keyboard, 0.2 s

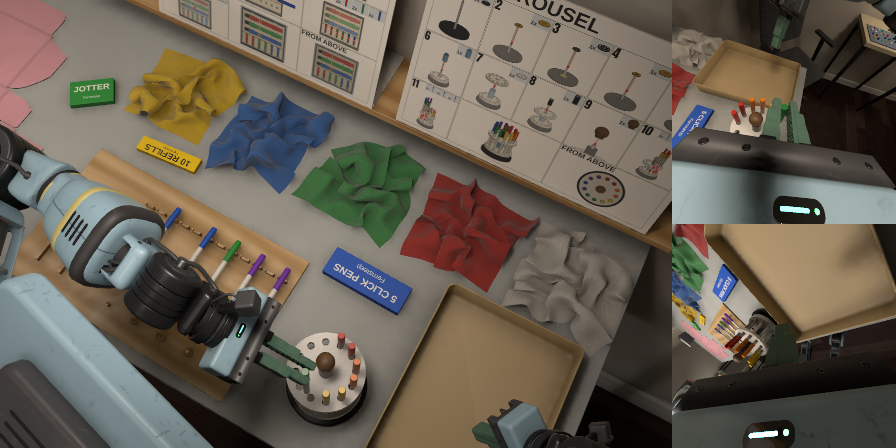R 201 993 141, -39 86 34, 44 50 -75, 0. L -44 910 207, 78 53 -34, -40 0 -92, 10. Base. Camera 1163, 0 91 42, 100 0 0

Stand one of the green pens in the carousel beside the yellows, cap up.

L> d2 f1 s2 x10
